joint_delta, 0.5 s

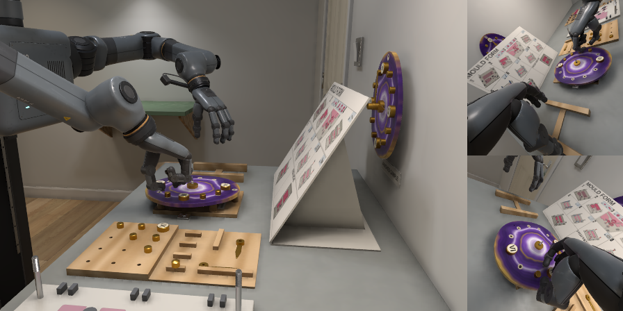R joints 91 86 -113 134 50 -28 48, 499 -149 45, 0 -1 -100, 76 64 0, 8, tips 17 29 108, 25 64 109, 6 43 75, -13 40 66. L joints 67 87 -70 115 -89 43 -173, 507 156 101, -1 0 -100, -80 60 0, 82, tips 17 3 124, 28 -96 124, 6 -96 125, -17 -96 121. Torso joints 625. Base. Camera 765 -876 313, -17 95 -25, 98 18 0

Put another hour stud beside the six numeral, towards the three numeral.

R578596416449774558175499t500499500i500499500m500500500r500500500 L500499500499500500500500t500499500i500500500m500500500r500500500 B500500500
